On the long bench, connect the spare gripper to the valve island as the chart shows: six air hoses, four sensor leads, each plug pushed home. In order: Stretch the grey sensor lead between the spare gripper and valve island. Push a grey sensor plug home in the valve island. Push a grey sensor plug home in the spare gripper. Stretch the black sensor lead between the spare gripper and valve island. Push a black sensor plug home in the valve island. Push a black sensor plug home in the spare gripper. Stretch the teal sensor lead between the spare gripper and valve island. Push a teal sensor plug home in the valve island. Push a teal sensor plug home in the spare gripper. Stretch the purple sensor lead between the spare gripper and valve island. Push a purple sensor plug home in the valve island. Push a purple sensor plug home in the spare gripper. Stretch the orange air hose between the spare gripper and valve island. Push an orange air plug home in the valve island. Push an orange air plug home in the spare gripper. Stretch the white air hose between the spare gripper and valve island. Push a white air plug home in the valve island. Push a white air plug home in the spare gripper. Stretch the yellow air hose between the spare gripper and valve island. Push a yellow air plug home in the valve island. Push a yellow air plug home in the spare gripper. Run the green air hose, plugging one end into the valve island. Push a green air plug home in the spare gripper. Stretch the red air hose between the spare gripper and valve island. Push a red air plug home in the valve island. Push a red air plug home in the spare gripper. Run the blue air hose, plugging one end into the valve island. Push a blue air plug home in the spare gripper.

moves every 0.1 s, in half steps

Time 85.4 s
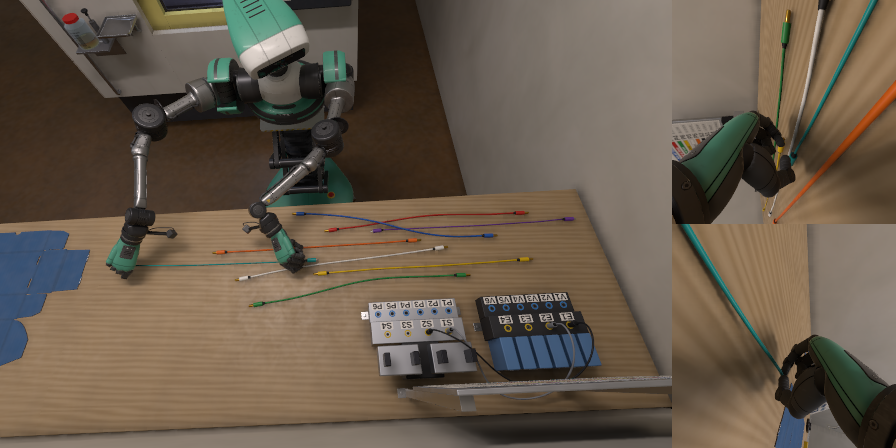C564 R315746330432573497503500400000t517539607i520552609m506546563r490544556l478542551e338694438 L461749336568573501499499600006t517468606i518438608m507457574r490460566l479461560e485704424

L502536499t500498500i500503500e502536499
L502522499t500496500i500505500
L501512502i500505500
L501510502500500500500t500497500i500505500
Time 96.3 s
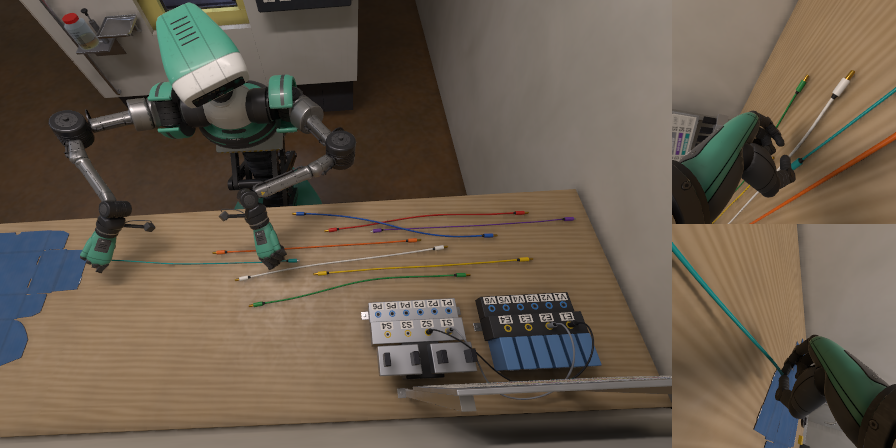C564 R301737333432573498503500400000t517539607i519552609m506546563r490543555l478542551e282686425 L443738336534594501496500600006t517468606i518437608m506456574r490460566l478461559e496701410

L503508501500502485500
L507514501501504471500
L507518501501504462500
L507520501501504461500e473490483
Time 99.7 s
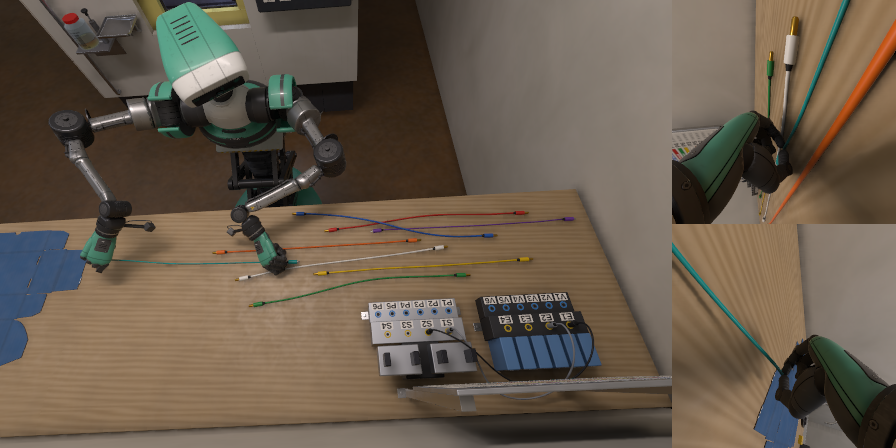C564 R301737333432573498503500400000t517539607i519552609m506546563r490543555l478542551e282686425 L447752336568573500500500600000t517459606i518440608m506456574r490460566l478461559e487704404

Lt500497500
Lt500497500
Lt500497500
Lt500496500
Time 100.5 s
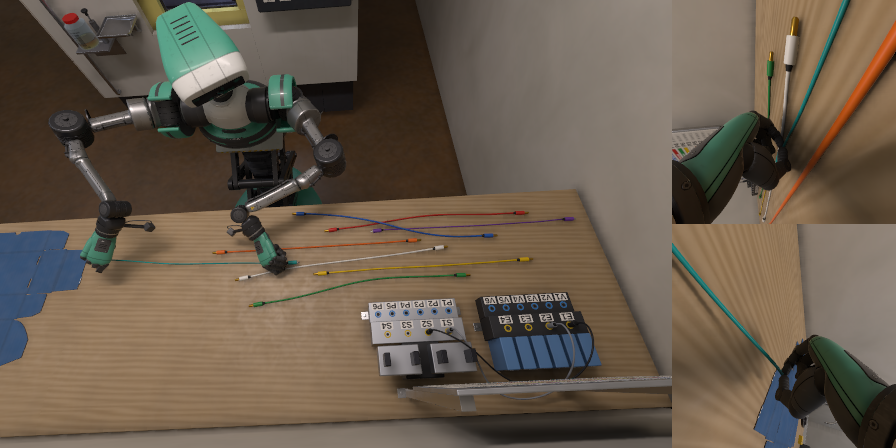C564 R301737333432573498503500400000t517539607i519552609m506546563r490543555l478542551e282686425 L447752336568573500500500600000t517455606i518441608m506456572r490460564l479460558e487704404

Lm500500497r500500497
Lm500500497r500500497l500500498
Lm500500497l500500498
Lm500500497r500500497l500500498
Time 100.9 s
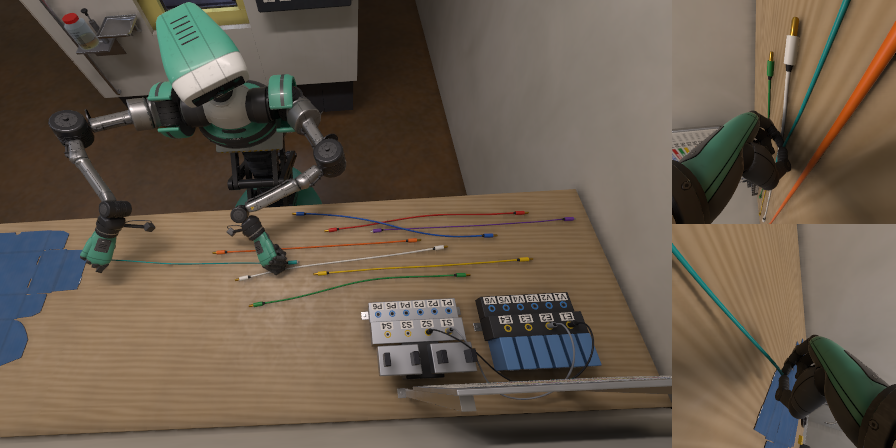C564 R301737333432573498503500400000t517539607i519552609m506546563r490543555l478542551e282686425 L447752336568573500500500600000t517455606i518441607m506456568r490460561l479460555e487704404

R501496502 L501498502m500500497l500499498
R499480507 L501464508m500500497r500499497l500499498e506478504
R499462513 L500426515m500500497l500499498e510462509
R503452516499502498500 L496402517499496503500t504480484r500499498l500499498e502458506
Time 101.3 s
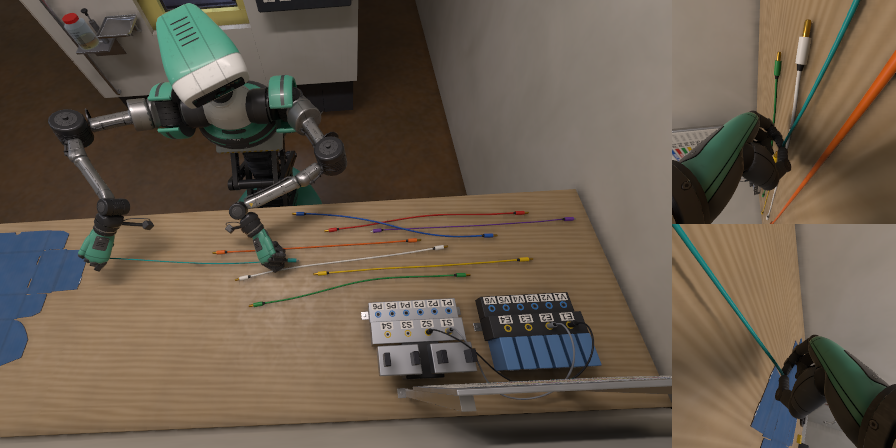C564 R300734334432573498503500400000t517539607i519552609m506546563r490543555l478542551e281686427 L447746337568573500500500600000t517455606i518441608m506456565r490459558l478459553e488701405

R508450518498508496500 L492404517498492505500m500499498e494462502
R513456516497516493500 L485420515495484509500r499499499
R521458513495524487500 L478432514494476511500e473462492
R527462512493532483500 L471446514491466515500r499499499e460454489
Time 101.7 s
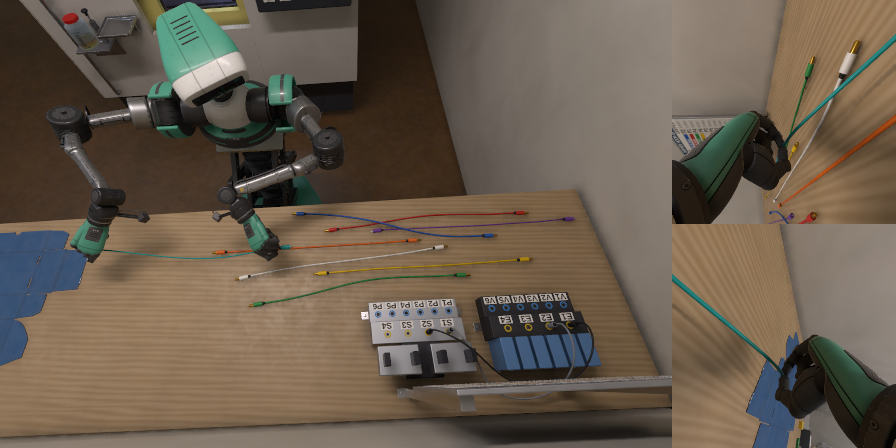C564 R303724337436577502493497400000t517539607i519552609m506546563r490543555l478542551e282682427 L444729340564577504490503599000t517455606i518441608m506455563r490458556l478458551e486694405

R531460513491538480500 L468448511490460517500r500499499e455446491
R534462514491540478500 L466454512489458520500e456448495
R536462513489542479500e516488487 L464454513490458522500e455448497
R534464514490542481500e530480479 L465456515488458523500e458450498
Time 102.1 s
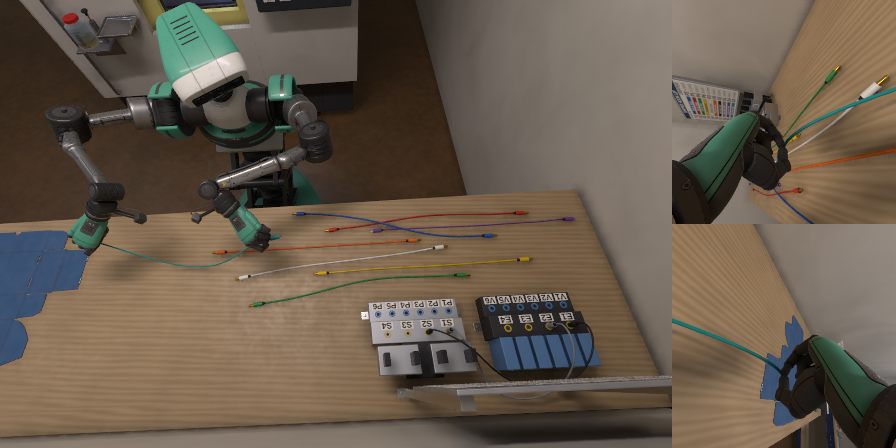C564 R310717340450586512466493406000t517539607i519552609m506546563r490543555l478542551e287678423 L437720343550585515461506592000t517455606i518442608m506455563r490457556l478458551e477683404

R534464514491542480500i503488492 L464456513487458521500e455446506
R536462513491540480500t502515491i503486490 L467456514489458520500e455442513
R536464513491538478500t502512493i503489492 L469456513489460520500e459446515
R541468511490536481500 L477460512487462521500e469458513
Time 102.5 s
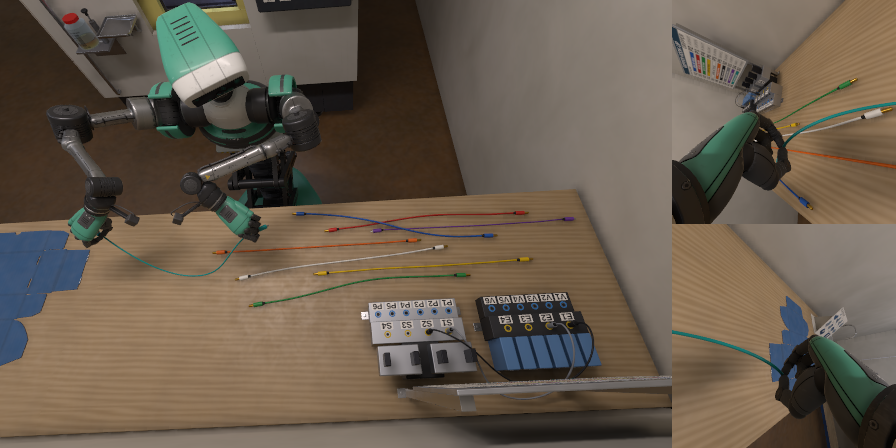C564 R318710343468593518440495420000t517539607i519552609m506546563r490543555l478542551e293674419 L429711346531593520435506576000t517455606i518442608m506455563r490457556l478458551e468672406

R549470507490532481500e531476487 L486464508487466521500e485468515
R560474503488528481500e537470489 L499470503487472521500e498472516
R566474498488524481500e538474488 L510472498486478519500e509472520
R576478494486518482500e540480483 L524476494486482517500e521474524
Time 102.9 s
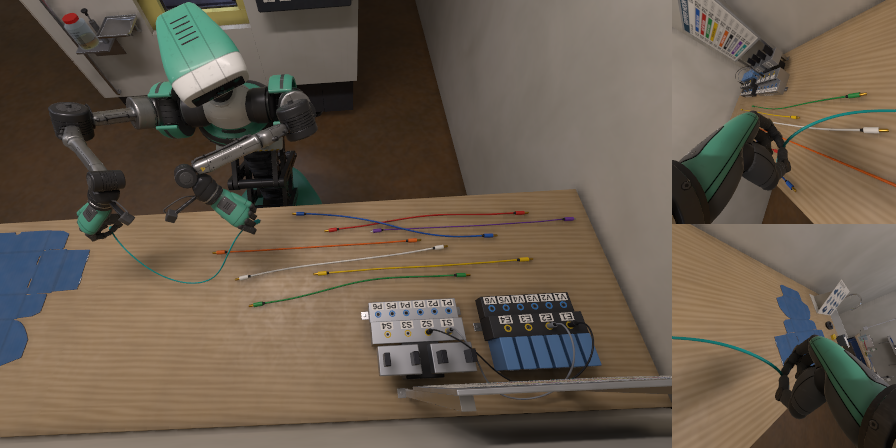C564 R330705344485598515424498435000t517539607i519552609m506546563r490543555l478542551e300669416 L428705347514598516420502560000t517455606i518442608m506455563r490457556l478458551e467666409

R585482490484512483500e545474487 L533480490483486516500e530476529
R593486484482506484500e551472487 L546484485482492514500e542478532
R601488481483504486500 L555490481482496514500e551492528
R606488479483502486500t502514492i503487491 L560490479481500512500e559502527
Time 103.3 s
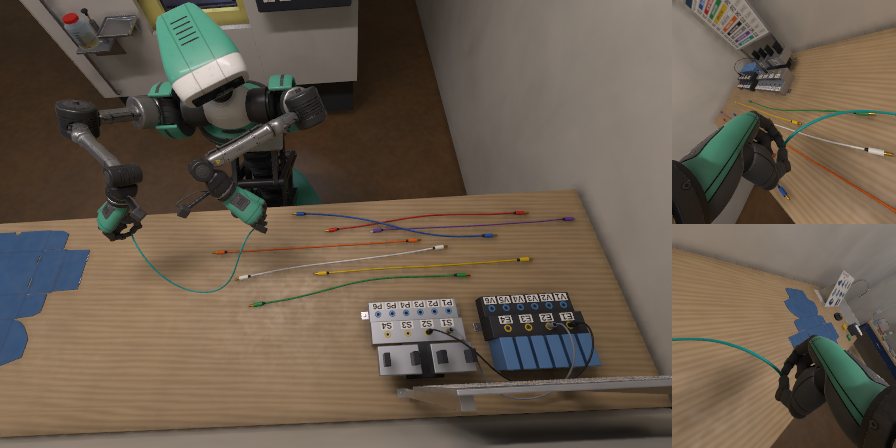C564 R349702340497600504420500440000t517539607i519552609m506546563r490543555l478542551e310664413 L435702343503600504416500554000t517455606i518442608m506455563r490457556l478458551e475662415

R608492478481500486500t503516490i504485489 L562494478481500512500e561510526
R605494477480500484500t503518488i504483487 L564492477479500513500e561512526
R606492479480498484500t503520487i504482486 L564492477479500513500
R606492479480500484500t504522485i505480484 L564492477479500511500
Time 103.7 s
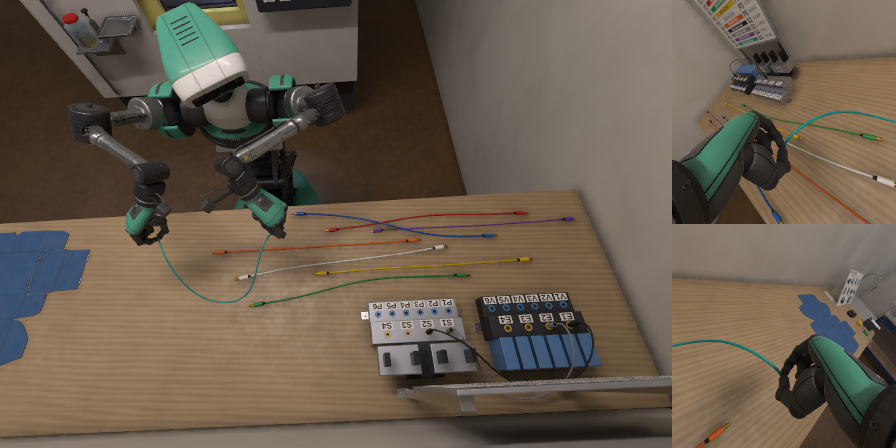C564 R371700335507599491420500440000t517539607i519552608m506546563r490543555l478542551e322663408 L448700338493599490416500554000t517455606i518442608m506455563r490457556l478458551e487664420

R608494478481500486500t504522484i505479483 L562494478481500510500
R607492476481500486500 L564492477481500512500
R607492476481500486500 L564492477479500513500
R606494479480500484500 L564494477479500513500
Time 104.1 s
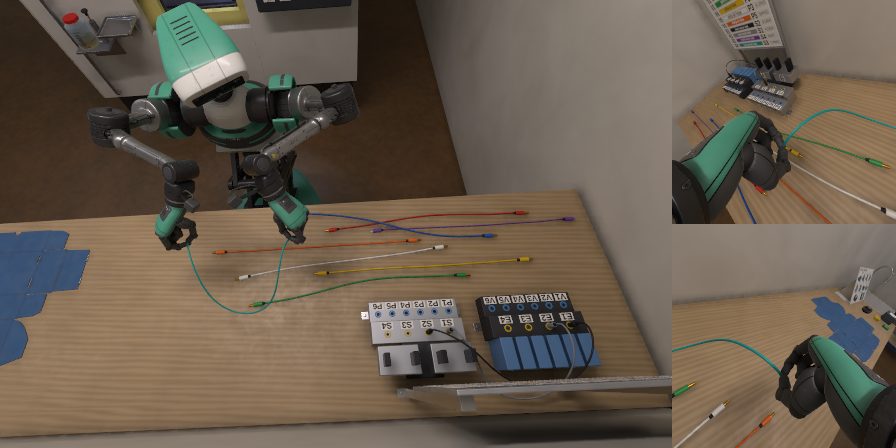C564 R394699330516596479420500440000t517539607i519552608m506546563r490543555l478542551e337664405 L461699332485596477416500555000t517455606i518442608m506455563r490457556l478458551e498669426

R601494481481498486500 L559494479481500512500
R564496488487498490500 L538496488488500507500
R524496494494500496500
hold
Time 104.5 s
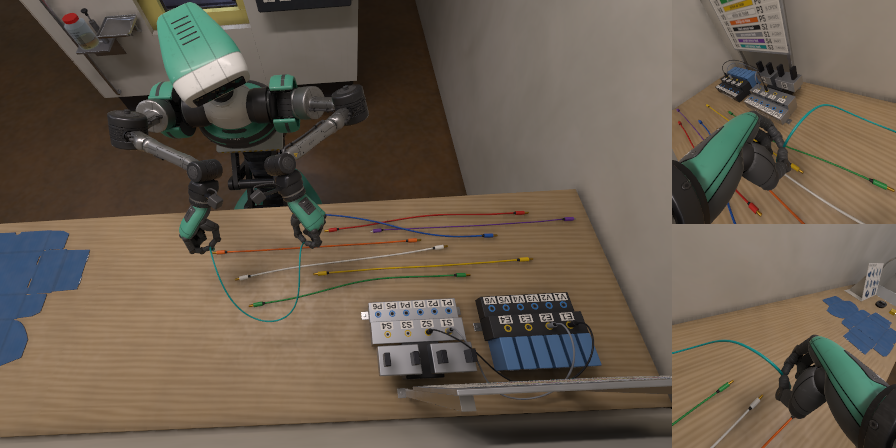C564 R409698327522593471420500440000t517539607i519552608m506546563r490543555l478542551e348666404 L469698329479593469416499555000t517455606i518442608m506455563r490457556l478458551e503673429

Rt503519487i504482486
R498500501t503515491i503486490m500500499l500500499
Rt502511494i502489493
hold
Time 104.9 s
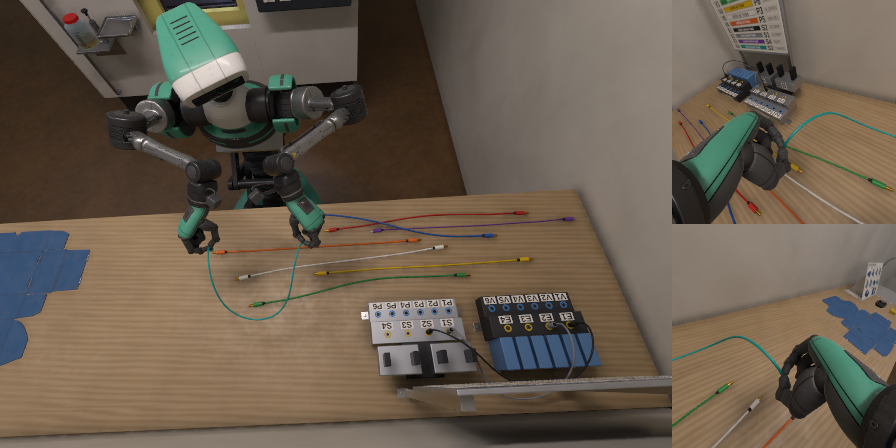C564 R408698327522593470420500440000t517539607i519552609m506546562r490543555l477542550e347666404 L469698329479593469416500555000t517455606i518442608m506455563r490457556l478458551e503673429

Rl501500500
R500500500m500500501 L500498500
hold
hold
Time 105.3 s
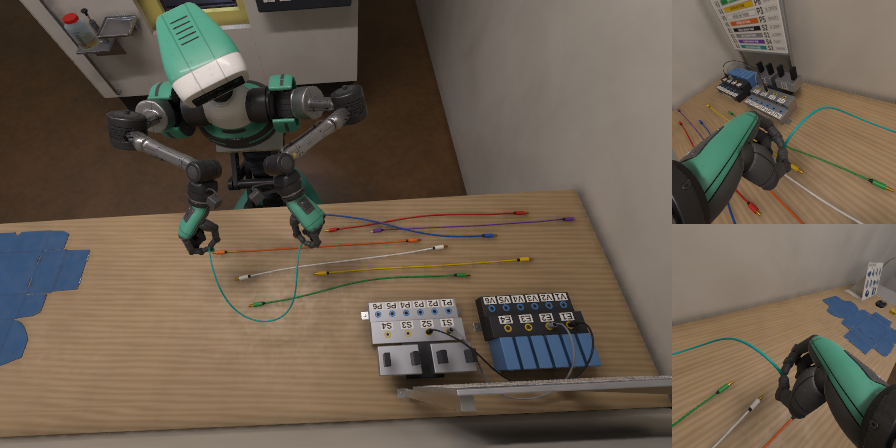C564 R408698326522593470420500440000t517539607i520552609m506546562r490543555l478542550e348666404 L469698329479593469416500555000t517455606i518442608m506455563r490457556l478458551e503673429

hold
B500502500
B501506500
B501513500
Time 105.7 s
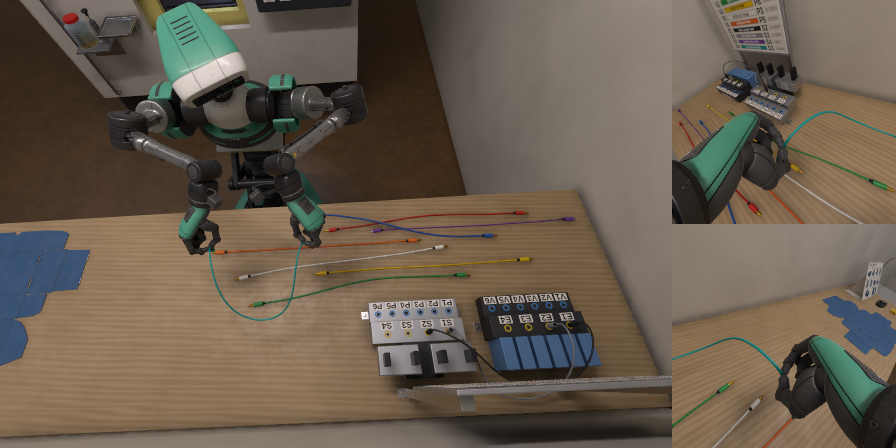C564 R408698326523593470420500440000t517539607i520552609m506546563r490543555l478543550e349666404 L469698329480593469416500555000t517455606i518442608m506455563r490457556l478458551e504673429

B502521500
B502528501
B503535501
B504541501
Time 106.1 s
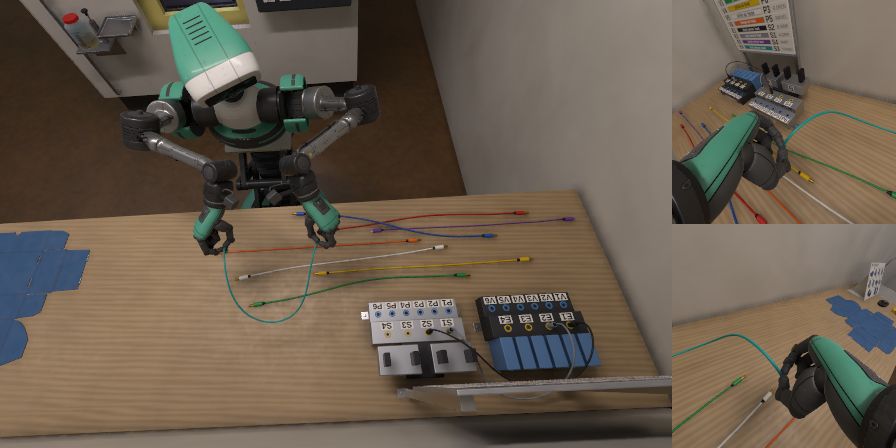C564 R420698326523593470420500440000t517539607i520552609m506546563r490543555l478543550e359666403 L481698328480593469416500554000t517455606i518442608m506455563r490457556l478458551e515673429

B505547500
B505552501
B505557501
B506561501
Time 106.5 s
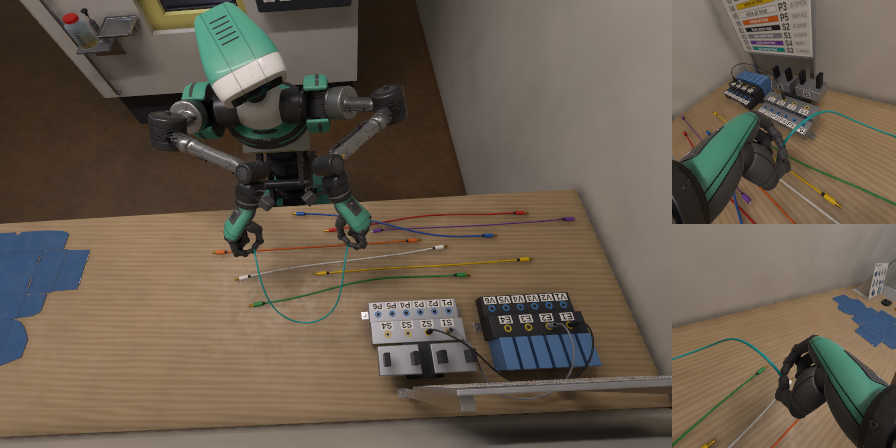C564 R441698325523593470420500440000t517539607i520552609m506546563r490543555l478543550e380666402 L501698327480593469416500554000t517455606i518442608m506455563r490457556l478458551e536673427

B506565501
B506568501
B506570501
B507571501
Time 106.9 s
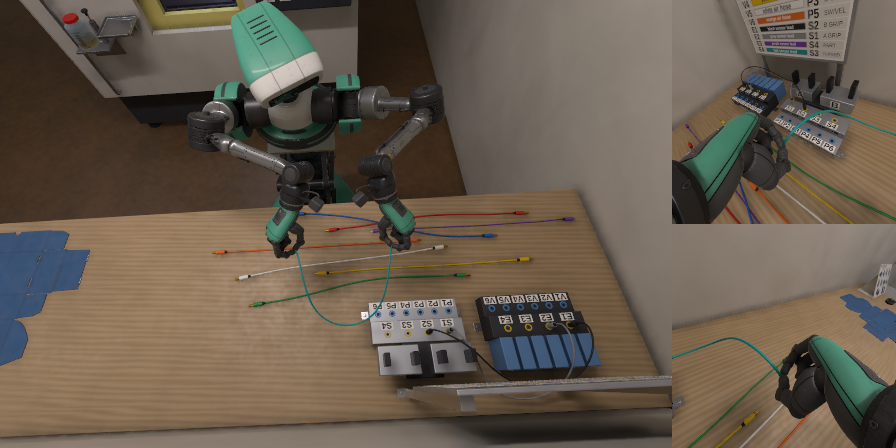C564 R469698323523593471420500439000t517539607i520552609m506546563r490543555l478543550e408666400 L530698326480593469416500554000t517455606i518442608m506455563r490457556l478458551e563673426

B507571501
B507570501
B506569501
B506567501
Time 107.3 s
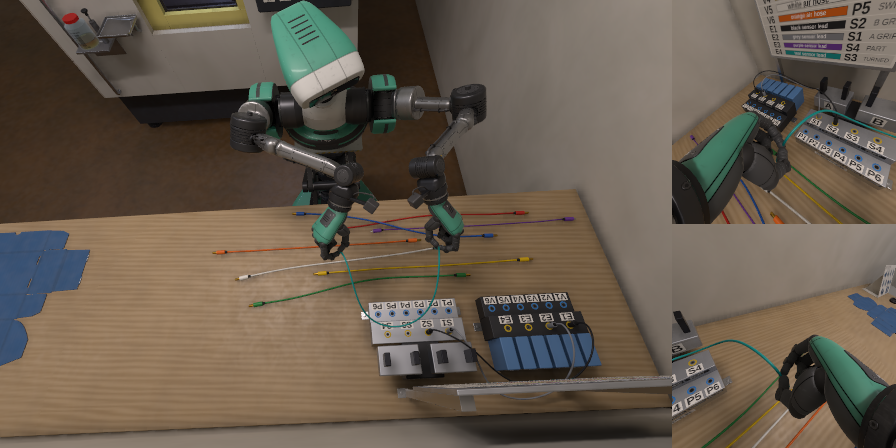C564 R498698321523593471421500439000t517539607i520552609m506546563r490543555l478543550e437666398 L559698324480593469416500554000t517455606i518442608m506455563r490457556l478458551e592673425

B506564501
B506561501
B505557501
B505552501
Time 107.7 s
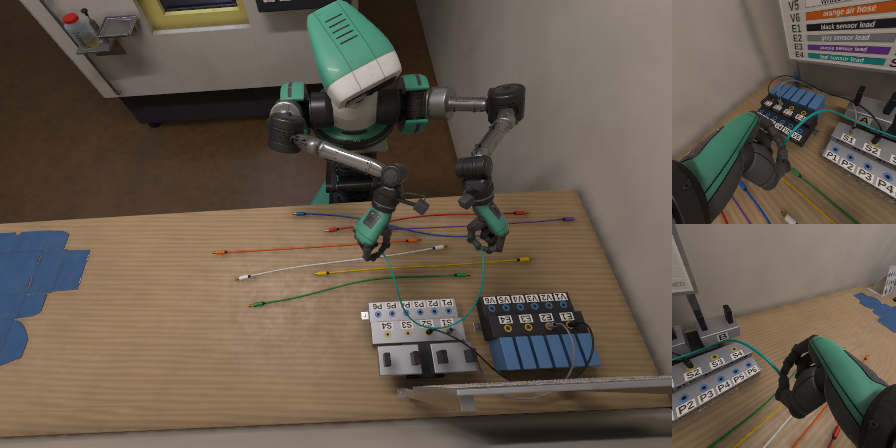C564 R524698320523593471421500439000t517539607i520552609m506546563r490543555l478543550e463666397 L585698323480593469416500554000t517455606i518442608m506455563r490457556l478458551e618673424

B504546501
B504540501
B503533501
B503526500
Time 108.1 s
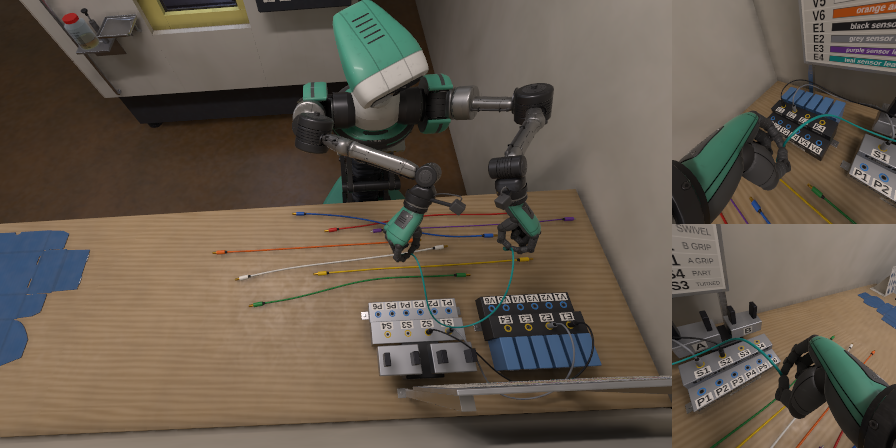C564 R542698320523593471421500439000t517539607i520552609m506546563r490543555l478543550e480666396 L602698323480593469415500553000t517455606i518442608m506455563r490457556l478458551e635673423

B502519500
B501512500
hold
hold
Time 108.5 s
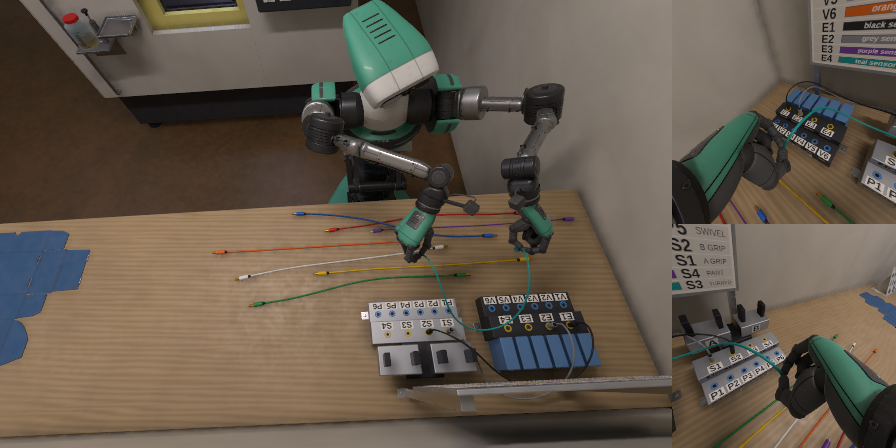C564 R547698319522593471421500439000t517539607i520552609m506546563r490543555l478543550e485666396 L608698322480593469415500553000t517455606i518442608m506455563r490457556l478458551e641673423

hold
hold
hold
hold
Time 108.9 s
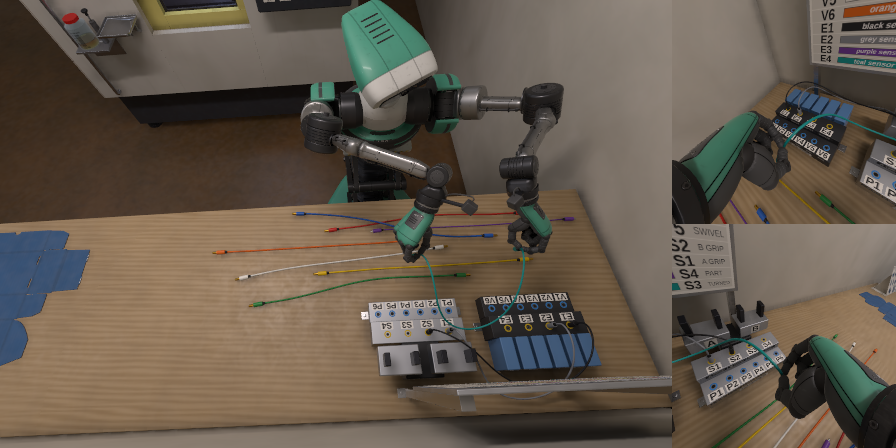C564 R547698319523593471421500439000t517539607i520552609m506546563r490543555l478543550e485666396 L607698322480593469415500553000t517455606i518442608m506455563r490457556l478458551e640673423

hold
hold
hold
hold
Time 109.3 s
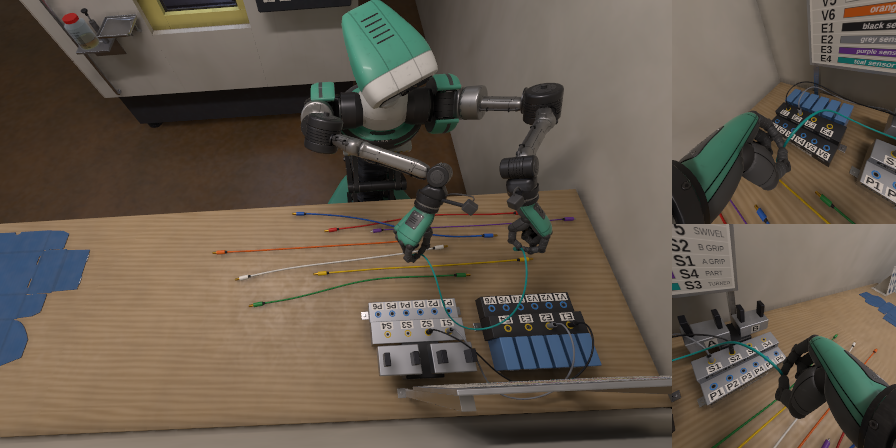C564 R547698319523593471421500439000t517539607i520552609m506546563r490543555l478543550e485666396 L607698322480593469415500553000t517455606i518442608m506455563r490457556l478458551e640673423

hold
hold
hold
hold
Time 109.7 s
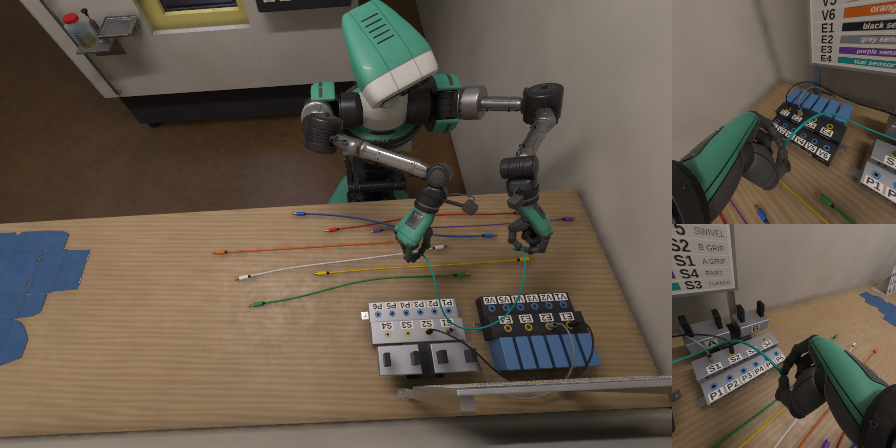C564 R547698319523593471421500439000t517539607i520552609m506546563r490543555l478543550e485666396 L607698322480593469415500553000t517455606i518442608m506455563r490457556l478458551e640673423

R497508482492488492500 L502510460488506507500
R494516461485476485500 L504522418477512516500
R489522448482472479500t502513492i502488491 L505532394472516521500
R490522446482472477500t502515491i502486490r500500501 L504532392472516521500e491530469
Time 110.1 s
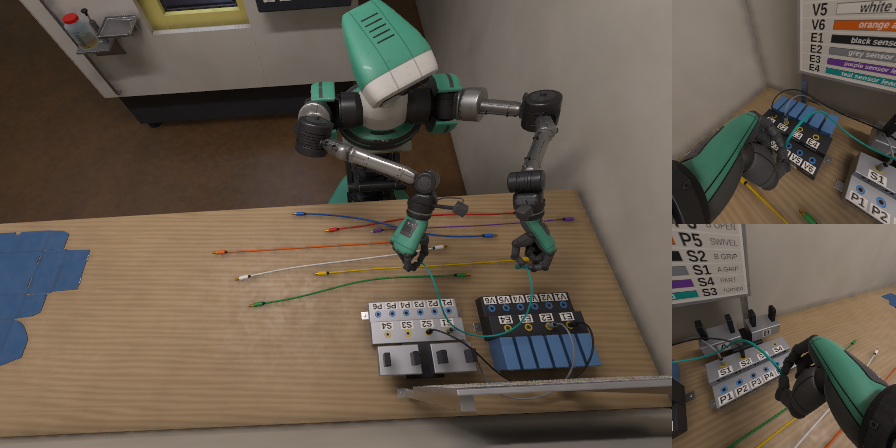C564 R546701313534588467429501429000t517539607i520552609m506546563r490543555l478543550e477668394 L607701309469586460419499559000t517455606i518442608m506455563r490457556l478458551e640678419

R491526447482472479500t503517489i503484488 L505532400473514518500
R494530450483476481500t503519487i504482486 L504534407475512517500
R495538452486482487500t504521486i505481485 L504542418478510514500
R497548451489486489500t504522484i505479483 L505550424482506510500
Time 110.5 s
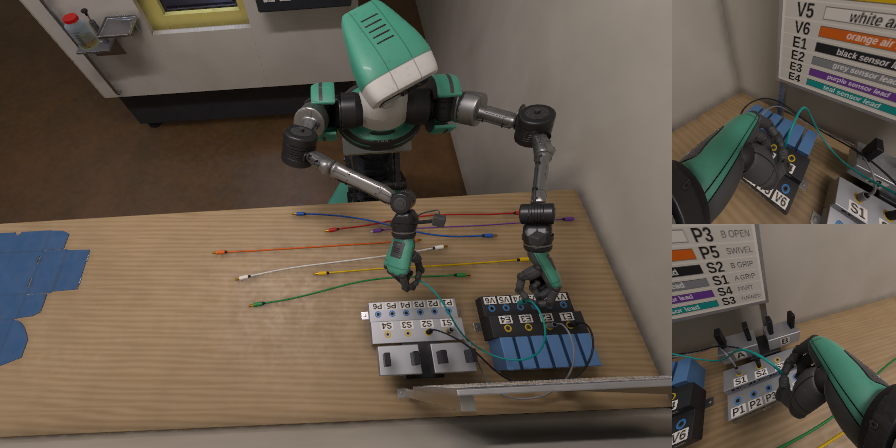C564 R546707303550579465442501418000t517539607i519552609m506546563r490543556l478542550e468675391 L607709289455575451425499567000t517455606i518442608m506455563r490457556l478458551e637685412

R499556451 L505558435490504507500
R500558454497496497500 L503558446
R501538471 L502538469
R498514490 L502514488
